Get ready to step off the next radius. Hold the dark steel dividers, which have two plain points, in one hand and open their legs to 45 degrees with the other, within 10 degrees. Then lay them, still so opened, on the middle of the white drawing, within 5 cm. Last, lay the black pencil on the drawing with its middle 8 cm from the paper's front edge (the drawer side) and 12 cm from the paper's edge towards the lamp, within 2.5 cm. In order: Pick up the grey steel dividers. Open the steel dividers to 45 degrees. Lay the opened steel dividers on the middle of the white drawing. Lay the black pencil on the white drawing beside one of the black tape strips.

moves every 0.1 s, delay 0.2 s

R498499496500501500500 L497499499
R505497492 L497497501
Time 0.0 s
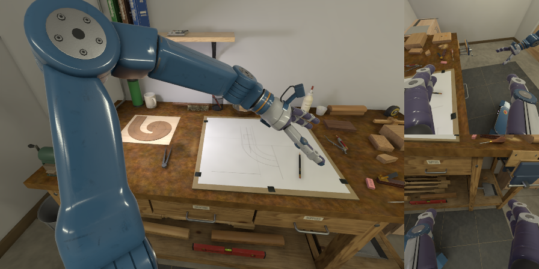C536 R641645253518562577598491485126t500425646i512574647m488574647e606545160 L570571340583550475468506406126t500575645i512426647m488426647e453513311

R501490494e506488528 L497490500e528492506
R498482495e506478530 L496482499e527483507
R498475496e506473529 L496475500500500500500e527478506
R498474496e505474527 L496474500e527479505
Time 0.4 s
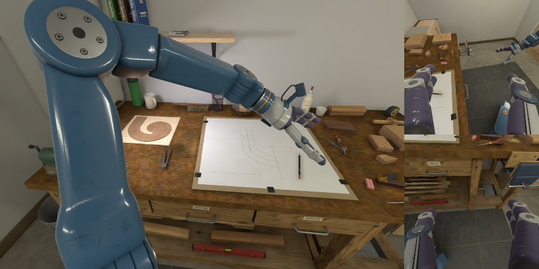C536 R642645252519562576598491483126t500425646i512574647m488574647e605546159 L570570340583550475468505405126t500575645i512426647m488426647e453514311

R498476495e505474528 L496475500e527480505
R498478495e506475530 L497476500e526480506
R499479495e506475531 L497476500e527480506
R499481495e507475533 L496478500e527480506
